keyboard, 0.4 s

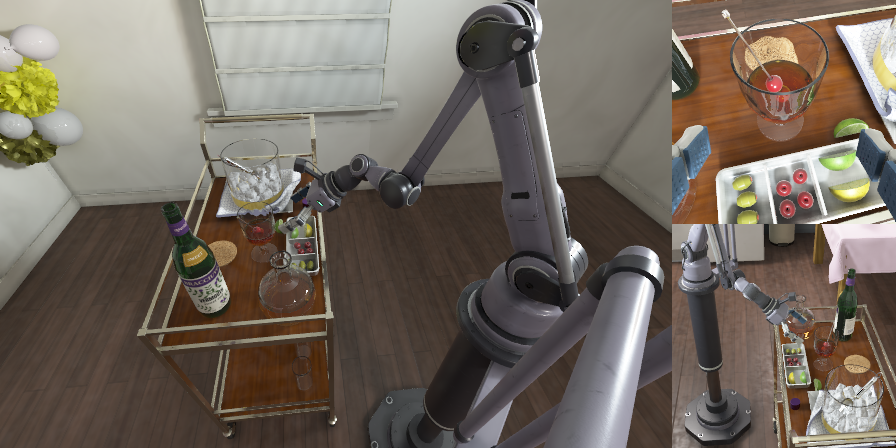R -122 513 588, -76 64 10, 14 0 99, 106. Camera 1392, 0 68 73, 100 0 0

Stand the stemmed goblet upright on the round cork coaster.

> a3 f3 w1 j1
